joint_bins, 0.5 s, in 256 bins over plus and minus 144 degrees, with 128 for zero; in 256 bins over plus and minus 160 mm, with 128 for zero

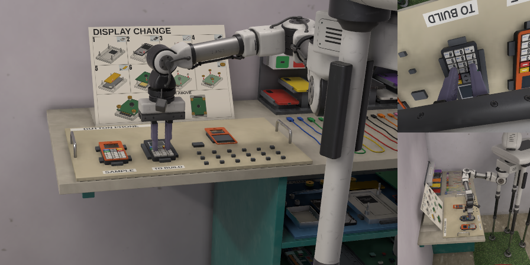R joints 44 97 -96 113 -86 82 -84, 688 96 37, 0 0 -100, 46 89 0, 21. Torso joints 646. Base. Camera -525 1120 633, 68 -65 -33, -68 -73 3

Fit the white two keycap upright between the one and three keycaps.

129 129 130 128 130 129 127 142 128 128 128 128
